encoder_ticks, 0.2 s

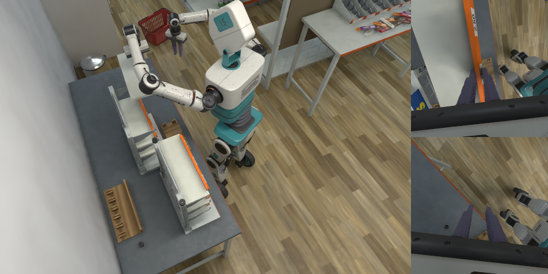R joints 111 11 -105 65 -66 90 125, 545 -63 357, -1 0 -100, -96 -27 1, 30. L joints 126 38 -102 69 -62 109 5, 502 264 498, -4 -7 -100, -48 -87 8, 16. Torso joints 400. Base. Camera -585 999 1709, 35 -41 -84, -77 -64 -1
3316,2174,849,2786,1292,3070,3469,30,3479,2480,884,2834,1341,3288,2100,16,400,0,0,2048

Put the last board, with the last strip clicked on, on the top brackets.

3315,2174,849,2785,1292,3070,3468,30,3481,2478,884,2834,1339,3288,2101,0,401,-26,-1,2079
